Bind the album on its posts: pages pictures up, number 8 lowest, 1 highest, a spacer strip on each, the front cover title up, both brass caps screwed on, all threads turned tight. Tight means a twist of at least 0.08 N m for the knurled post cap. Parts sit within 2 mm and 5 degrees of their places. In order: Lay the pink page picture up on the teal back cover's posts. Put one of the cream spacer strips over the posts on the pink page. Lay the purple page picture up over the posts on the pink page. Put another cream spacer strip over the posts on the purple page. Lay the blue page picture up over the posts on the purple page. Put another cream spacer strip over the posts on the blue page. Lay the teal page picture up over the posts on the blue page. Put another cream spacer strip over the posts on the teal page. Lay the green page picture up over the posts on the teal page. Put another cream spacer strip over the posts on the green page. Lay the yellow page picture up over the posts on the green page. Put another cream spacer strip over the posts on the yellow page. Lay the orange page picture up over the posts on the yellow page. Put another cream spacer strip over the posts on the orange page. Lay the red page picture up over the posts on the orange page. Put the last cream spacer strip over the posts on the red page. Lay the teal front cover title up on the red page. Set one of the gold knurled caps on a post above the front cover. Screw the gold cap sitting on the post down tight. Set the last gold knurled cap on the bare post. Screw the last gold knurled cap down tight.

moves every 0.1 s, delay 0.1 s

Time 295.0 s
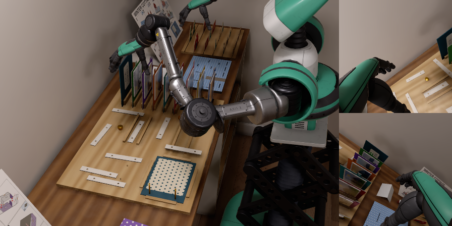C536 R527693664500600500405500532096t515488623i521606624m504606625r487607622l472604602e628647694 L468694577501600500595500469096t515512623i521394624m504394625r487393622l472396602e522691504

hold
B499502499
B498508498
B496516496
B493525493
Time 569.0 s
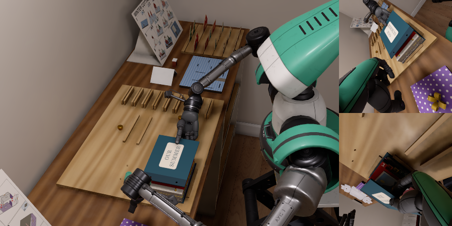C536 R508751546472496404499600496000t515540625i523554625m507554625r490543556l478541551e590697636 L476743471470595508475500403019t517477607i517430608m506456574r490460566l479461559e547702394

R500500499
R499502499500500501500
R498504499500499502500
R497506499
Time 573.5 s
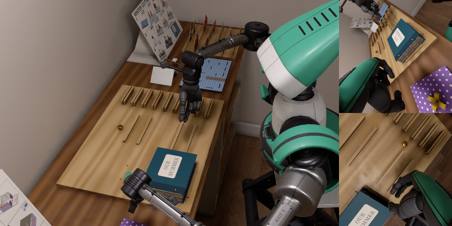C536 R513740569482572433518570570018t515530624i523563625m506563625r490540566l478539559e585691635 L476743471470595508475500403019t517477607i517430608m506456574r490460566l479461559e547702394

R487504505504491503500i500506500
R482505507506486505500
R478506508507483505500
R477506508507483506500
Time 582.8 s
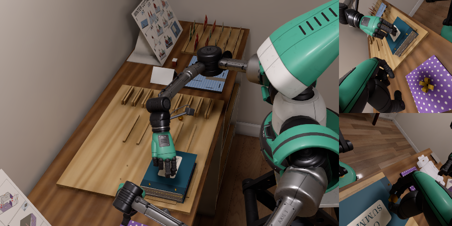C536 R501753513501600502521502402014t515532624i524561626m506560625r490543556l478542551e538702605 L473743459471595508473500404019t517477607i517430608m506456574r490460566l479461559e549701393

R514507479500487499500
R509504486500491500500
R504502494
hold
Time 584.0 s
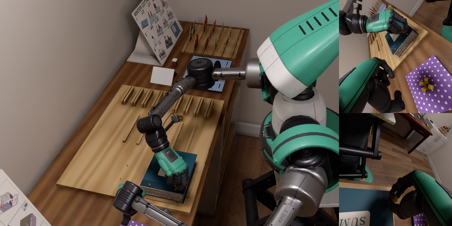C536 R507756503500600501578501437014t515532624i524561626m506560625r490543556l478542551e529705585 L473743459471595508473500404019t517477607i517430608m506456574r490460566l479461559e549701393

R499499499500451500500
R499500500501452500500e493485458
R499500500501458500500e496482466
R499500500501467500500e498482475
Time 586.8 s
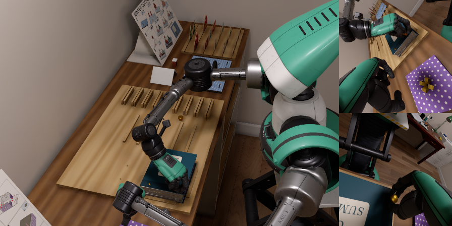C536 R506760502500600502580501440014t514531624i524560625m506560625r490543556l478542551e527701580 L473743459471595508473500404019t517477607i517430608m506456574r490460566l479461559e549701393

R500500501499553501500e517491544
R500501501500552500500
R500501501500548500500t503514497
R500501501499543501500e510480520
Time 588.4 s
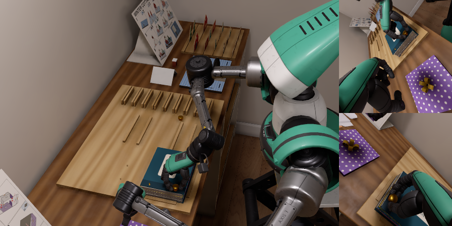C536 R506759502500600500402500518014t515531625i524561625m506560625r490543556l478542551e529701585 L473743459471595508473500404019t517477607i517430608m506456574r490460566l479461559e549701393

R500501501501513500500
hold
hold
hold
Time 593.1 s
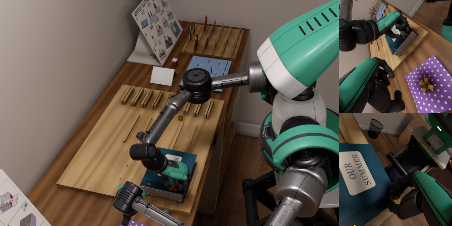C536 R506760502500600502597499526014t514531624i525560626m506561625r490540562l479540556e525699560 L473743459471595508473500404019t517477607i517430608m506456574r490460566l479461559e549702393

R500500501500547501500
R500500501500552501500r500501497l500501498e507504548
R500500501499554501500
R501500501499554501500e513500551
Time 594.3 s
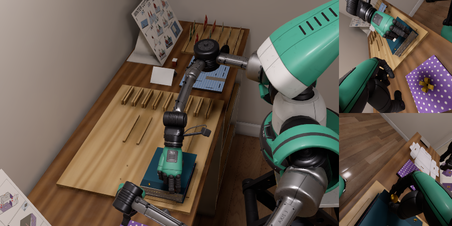C536 R506760502500600502480502402014t515531624i524560626m506561625r490542556l478542551e536693603 L473743459471595508473500404019t517477607i517430608m506456574r490460566l479461559e549701393

R502499500500545501500
R502499500500548501500
R501499500500551501500e488515477
R501499499501553501500
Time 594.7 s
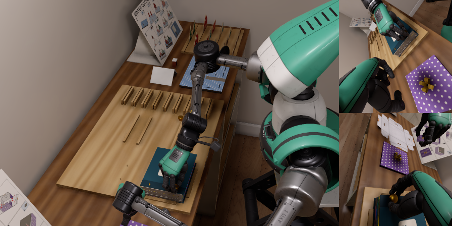C536 R506760502501600502426502433014t515532624i524561626m506562625r490542556l478542551e536697602 L473743459471595508473500404019t517477607i517430608m506456574r490460566l479461559e549701393

R501499499501553501500e481512458
R500499499501553502500t502509498i499493498m499495498r500501500
R500498499501547502500t501504499i499497499m500498499
R500498499501538501500t500501500i500501500m500501500r500499500e492508464
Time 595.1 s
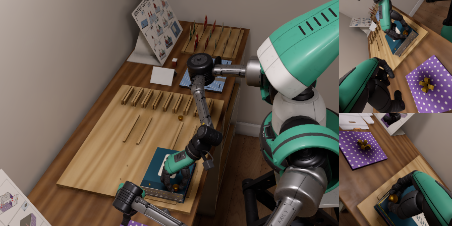C536 R506760502501600501400501500014t515531624i524560626m506561625r490542556l478542551e529702587 L473743459471595508473500404019t517477607i517430608m506456574r490460566l479461559e549702393

R501498499501523501500t500499500i500502500m501502500r500499500
Rt500499500i500502500m500502500
R501500500500502500500t501498500i500503500m500502500
Rt500496500i500505500m500504500
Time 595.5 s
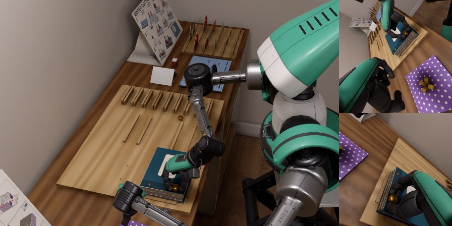C536 R506759502499600502407499536019t515529624i524563626m507564626r490542556l478542551e527705577 L473743459471595508473500404019t517477607i517430608m506456574r490460566l479461559e549701393

Rt500496500i500507500m500505500r500498503l500499501
Ri500505500r500499506l501498505
Ri499502500r500499505l501497505
R500500500500494500500l501499505e499494504
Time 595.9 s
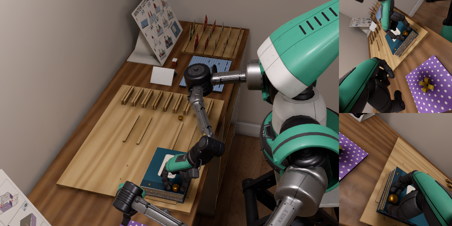C536 R506759502500600502407499536028t515525624i524569626m506569626r490540559l478541553e527705577 L473743459471595508473500404019t517477607i517430608m506456574r490460566l479461559e549701393

R500500500500482500500i500499499r500500502l500499504
R501500501500469499500r500500502l500500503
R501500501500458499500r500500502e510485539
R501500502500450499500r500500502
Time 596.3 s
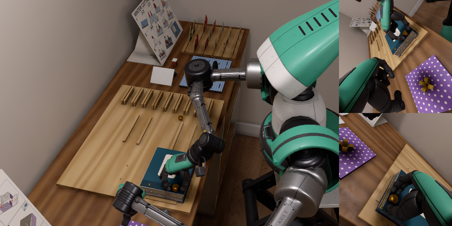C536 R506759502500600502401500514029t515525624i524569625m506569626r490540563l479539559e528702583 L473743459471595508473500404019t517477607i517430608m506456574r490460566l479461559e549702393

R501499501499447499500r500500502
R501500501499447499500e517486537
R500500501499448499500
R500500501499451499500e509479516
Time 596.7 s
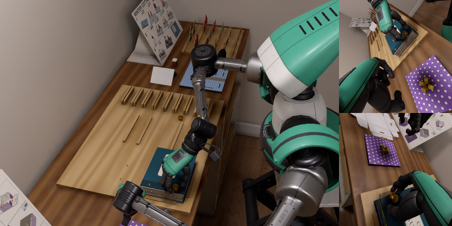C536 R506760502500600503417502445029t515525624i524569625m506569626r490540565l479539559e534696599 L473743459471595508473500404019t517477607i517430608m506456574r490460566l479461559e549701393

R499499500499456499500
R498498500498460499500
R498499500498461499500
R498499500499460499500
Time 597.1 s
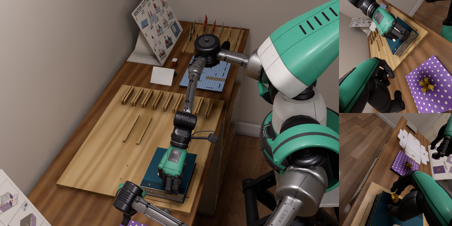C536 R506760503500600503467503406029t515525624i524569625m506569626r490540566l479539559e536690603 L473743459471595508473500404019t517477607i517430608m506456574r490460566l479461559e549701393

R499500500499458499500
R499500500499454499500
R500500500500450500500
R500500499500447500500
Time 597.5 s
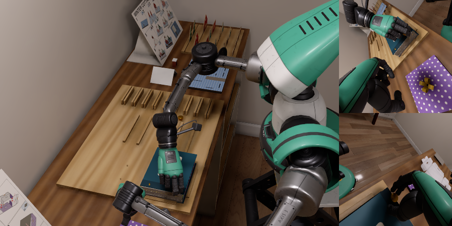C536 R506760503500600502526502403029t515525624i524569625m506569626r490540566l479539559e533697598 L473743459471595508473500404019t517477607i517430608m506456574r490460566l479461559e549701393

R500500499500447499500e483507455
R499500499500447499500
R499499500500447500500t500503500i500498500m500496500e488497450
R499499500500447500500t500505500i500496500m500494500
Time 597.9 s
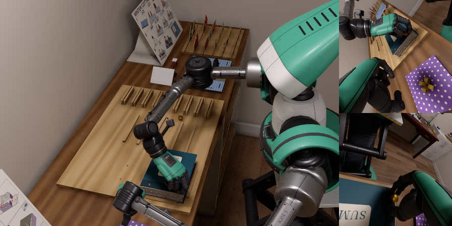C536 R506760503500600501585501447029t515525624i524569625m506569626r490540566l479539559e527701581 L473744459471595508473500404019t517477607i517430608m506456574r490460566l479461559e549702393

R500499500501448500500t500505500i500496500m500494499
R500501500501455500500t500505500i500496500m500494499e497494461
R499500500501465501500t500504500i500496500m500499500
R499500500501480501500t500499500i500496500m500501500
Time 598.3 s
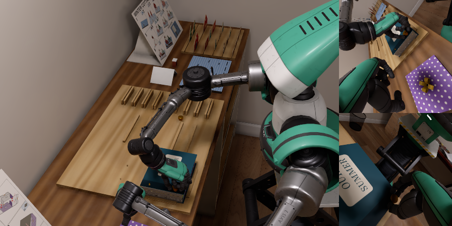C536 R506760502501600501599499515018t515530625i524564625m506563625r490540566l479539559e525699563 L473743459471595508473500404019t517477607i517430608m506456574r490460566l479461559e549701393

Rt500501500i499500500m500499500
Rt500506498i499498499m500496498
Rt501511497i499496499m500494498r500500497l500500497
Rl501500497
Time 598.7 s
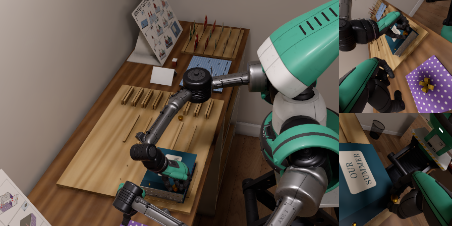C536 R506760502500600502595499532017t515531625i523563625m506563625r490540566l479539559e525698559 L473743459471595508473500404019t517477607i517430608m506456574r490460566l479461559e549701393

Rr500500497
R500500501500507500500t500508498r500500497l501501498
R500500501500519500500l501501498
R500500501500532501500r500500497l500500498e500503524
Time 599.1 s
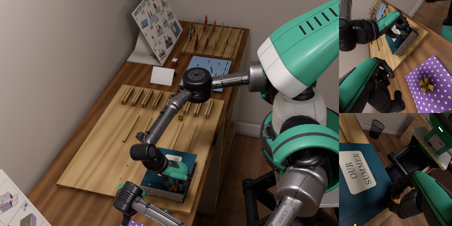C536 R506760502500600502596499529015t515532624i524562626m507563625r490540562l479540556e525698559 L473743459471595508473500404019t517477607i517430608m506456574r490460566l479461559e549701393

R500500501500543501500t502510497i499496498m499494497r500500497l500500498
R500500502500550501500t502511497i499495498m499493497l500500498e504503545
R500500501500553501500t502512496r500501498l500501498
R501500501499553501500
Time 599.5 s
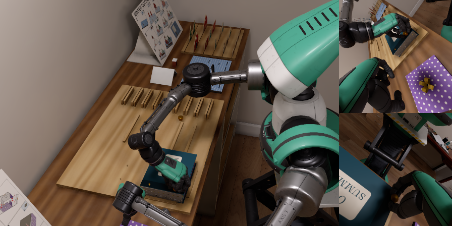C536 R506760503500600502596501474015t515533624i523562625m506563625r490540558l479540553e525700572 L473743459471595508473500404019t517477607i517430608m506456574r490460566l479461559e549701393

R501500501499553501500m500493498l500501499e515498550
R501499501499553501500r499501499l500501499
R502499500500553501500e517487541
R502500500499551500500
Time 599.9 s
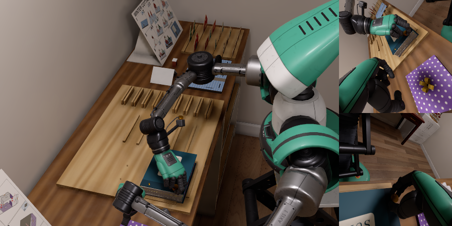C536 R506760503499600503552503415015t515533624i523562625m506563625r490541557l478541552e531699592 L473743459471595508473500404019t517477607i517430608m506456574r490460566l479461559e549701393

R502499500499546501500r500502499
R502499500499542501500e508477515
R503499499500540501500e505483509
R503499499500539500500
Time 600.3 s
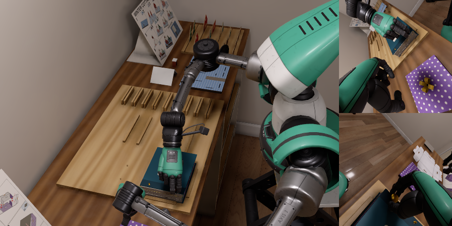C536 R506760503500600502488502401015t515533624i523562625m506563625r490543556l478542551e536692602 L473743459471595508473500404019t517477607i517430608m506456574r490460566l479461559e549701393

R502500499501540501500
R501499499501544501500
R501499499500549501500
R501499499500552502500
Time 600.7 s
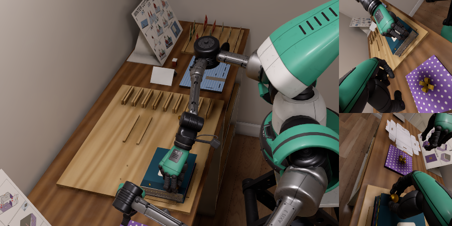C536 R506760502501600502435502424015t515533624i523562625m506563626r490543556l478542551e536692602 L473743459471595508473500404019t517477607i517430608m506456574r490460566l479461559e549701393

R501499499501553502500e482513464
R500499499501553501500
R500498499501551501500t501508498i499496499m500494498
R500498499501544501500t500502500i500499500m500498500e489513458
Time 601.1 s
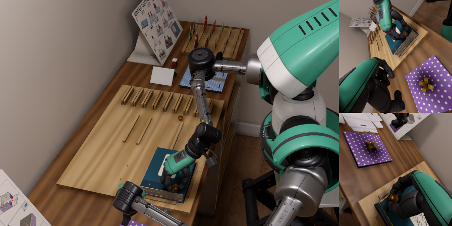C536 R506760502501600501401501488015t515533624i523562625m506563625r490543556l478542551e530698590 L473743459471595508473500404019t517477607i517430608m506456574r490460566l479461559e549702393

R500498499502534501500t500499500i500501500m500501500
R500498499502519501500i500502500m500502500
Rt500499500i500503500m500502500
Rt500498500i500503500m500502500
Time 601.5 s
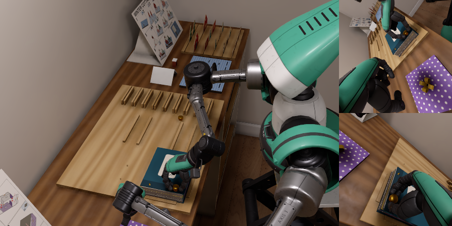C536 R506759502500600502407499536018t515531624i523563625m506565626r490543556l478542551e527703577 L473743459471595508473500404019t517477607i517430608m506456574r490460566l479461559e549701393

Rt500495500i500504500m500504500r500499502l500499501
Rm500503499r500498504l501498503
Rr500497505l501498505
R501500500500497500500t500498500r500499506
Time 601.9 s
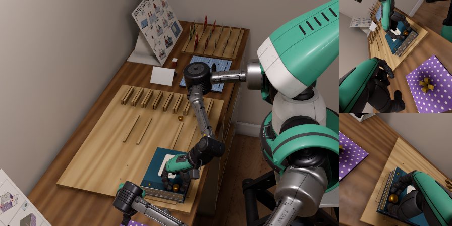C536 R506759502500600502407499536026t515527624i523568625m506568626r490542558l478541552e526703576 L473743459471595508473500404019t517477607i517430608m506456574r490460566l479461559e549701393

R501500501500486500500
R501500501499473499500r500501503l500500502
R500501502499461499500r500500502e508485537
R500500502500452499500r500500502l500500502
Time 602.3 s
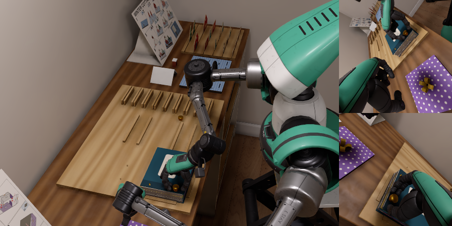C536 R507759502500600502402500518028t514525624i523568625m506569625r490541564l479539557e527701581 L473743459471595508473500404019t517477607i517430608m506456574r490460566l479461559e549701393

R501500502500448499500l500500502
R501499501499447499500e518485539
R501500501499448499500
R500499501499450499500e511481520
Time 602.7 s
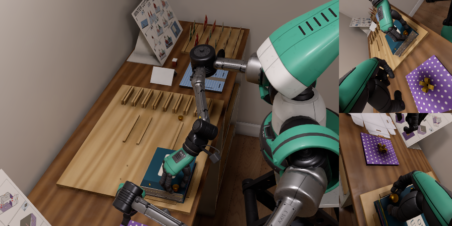C536 R507760502500600503414502450028t514525624i523568625m506569625r490541566l478539559e533695598 L473743459471595508473500404019t517477607i517430608m506456574r490460566l479461559e549702393

R499500501499455499500e506480510
R498499500498459499500
R498499500498462499500
R499500500499462499500e497515496
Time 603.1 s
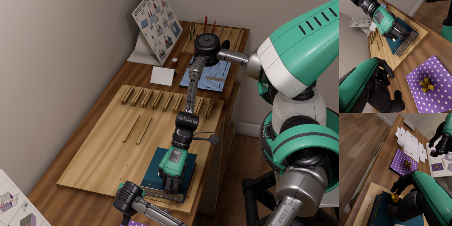C536 R506760503500600503463503407028t514525624i523568625m506569625r490541566l478539559e536688603 L473743459471595508473500404019t517477607i517430608m506456574r490460566l479461559e549701393

R499499500499461500500e496531492
R499500500500458499500
R499500501500453499500
R499500499500448499500
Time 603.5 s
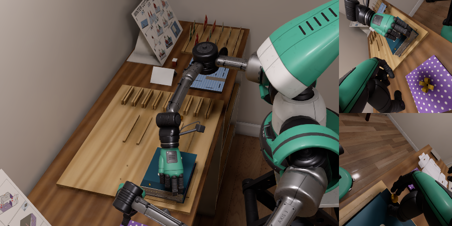C536 R506760503500600502517502401028t514525624i523568625m506569625r490541566l478539559e534697599 L473743459471595508473500404019t517477607i517430608m506456574r490460566l479461559e549701393

R499500499499447500500
R499499499500447500500e484503453
R500500500500447500500
R500499500501447500500t501505500i500496500m500495500e489494449
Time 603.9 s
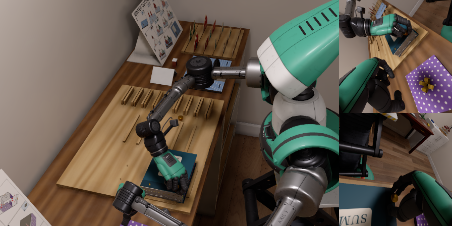C536 R506760503500600501579501439028t514525624i523568625m506569625r490541566l478539559e528702583 L473743459471595508473500404019t517477607i517430608m506456574r490460566l479461559e549701393

R500500500501447500500
R499500499501451500500i500496500m500495500
R499501499501459500500t500504500i500496500m500495500e498493466
R499500500501472501500i500496500m500495500
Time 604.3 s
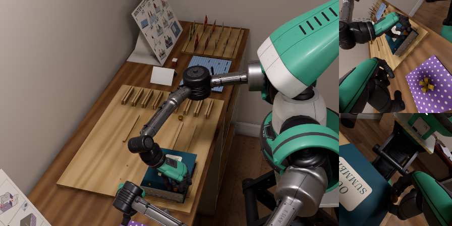C536 R506760502501600501600499508019t515529624i524564625m506564625r490541566l478539559e525701564 L473743459471595508473500404019t517477607i517430608m506456574r490460566l479461559e549701393

R499499501501487501500t500504500i500501500m501500500
Rt500502499i500498499m500499499
Rt500507498i499496499m500496498r500500498l501500498
R500500501t501511496i499493498m499493497r500500497
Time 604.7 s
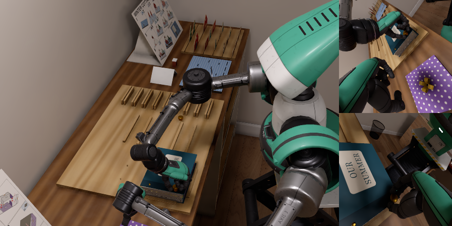C536 R506760502500600502595499532017t515531625i524564625m507563626r490541566l478539559e525699559 L473743459471595508473500404019t517477607i517430608m506456574r490460566l479461559e549702393

Rl501500497
R500500501500507500500t501512497m500493498r500500497
R500500501500519500500r500500497l500500498
R500500501500532501500r500500497l500500498
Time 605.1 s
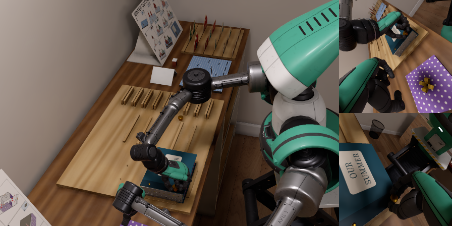C536 R506760502500600502596499529014t515532624i524562625m506561625r490541562l479539556e525699560 L473743459471595508473500404019t517477607i517430608m506456574r490460566l479461559e549702393

R500500501500543501500m500493497r500500497l500501498e502504535
R500500502500550501500
R500500502500553501500r500501497l500501498
R500500502499554501500e512502551
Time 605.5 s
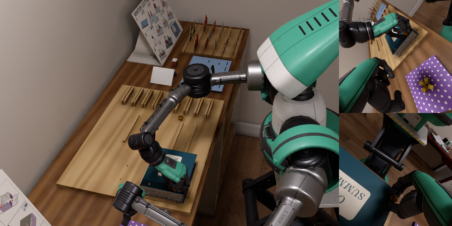C536 R506760502499600502597501474014t515532624i524562625m506561625r490541559l479540554e525701572 L473743459471595508473500404019t517477607i517430608m506456574r490460566l479461559e549701393

R500500502499554501500
R500500502499553501500t502512496r499501499l500501499e516493547
R501500502499553500500
R501500502499551500500
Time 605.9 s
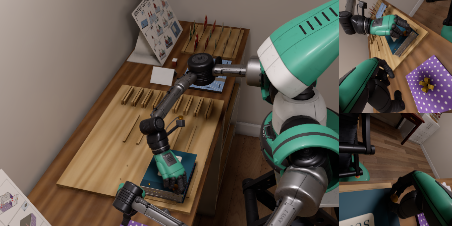C536 R506760503499600503552503415014t515532624i524562625m506562625r490542557l478541552e531701592 L473743459471595508473500404019t517477607i517430608m506456574r490460566l479461559e549701393

R502499501500547500500
R502499501500544501500t502510497r500501499l500500499
R503500501500542501500
R503500501500541501500
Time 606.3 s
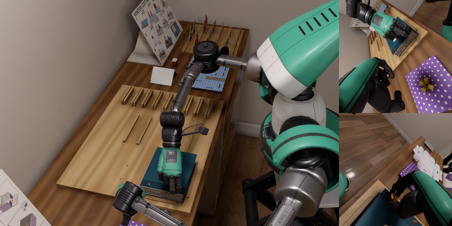C536 R506760503500600503487503401014t515533624i524563625m506562625r490542556l478542551e536695603 L473743459471595508473500404019t517477607i517430608m506456574r490460566l479461559e549702393

R503500501500542501500
R502499500500546501500
R502499500500550501500
R502499500501552501500
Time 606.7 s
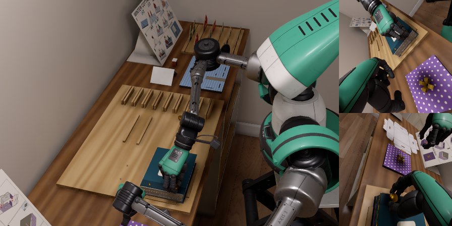C536 R506760503500600502433502426014t516533624i524563625m506562625r490543556l478542551e536695603 L473743459471595508473500404019t517477607i517430608m506456574r490460566l479461559e549702393

R501499500501553501500
R501499499501553501500e483514456
R501498499501550502500t500506498i499496499m500495498
R501498499501542502500t500501500i500499500m500499500
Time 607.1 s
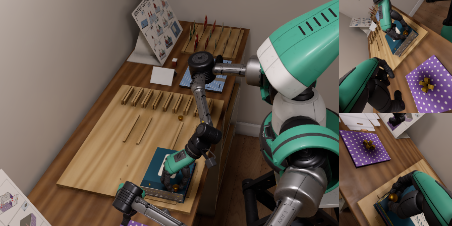C536 R506760503501600501400501492014t516533624i524563625m507562625r490543556l478542551e530702590 L473743459471595508473500404019t517477607i517430608m506456574r490460566l479461559e549701393

R501499500501531501500t500500499i500501500m500501500e492504470
R501499500501516500500t500499500i500502500m500502500
Rt500499500i500502500m500502500
Rt500498500i500503500m500503500
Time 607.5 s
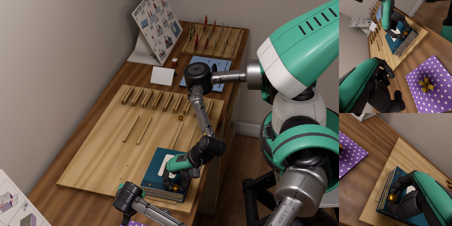C536 R507760502500600502407499536018t516531624i524564625m507563626r490543556l478542551e527704578 L473744459471595508473500404019t517477607i517430608m506456574r490460566l479461559e549702393

Rt500496500i500504500m500505500r500498502l501499502
Rt499495500r500499504l500499503
Rr500497505l501497504
R500500500500495500500r500499506l501499505
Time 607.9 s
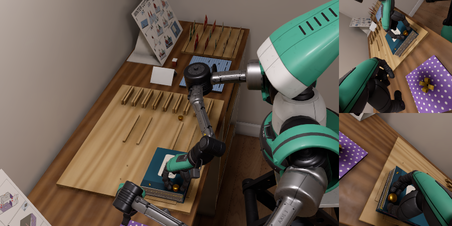C536 R507759502500600502407499536026t516527624i524568625m507568626r490541558l478541552e527704577 L473743459471595508473500404019t517477607i517430608m506456574r490460566l479461559e549702393

R500500500500484500500
R500500501500471500500r500501503l500500503
R500500501499458499500r500500502e510485538
R501500501499450499500r500500502l500500502
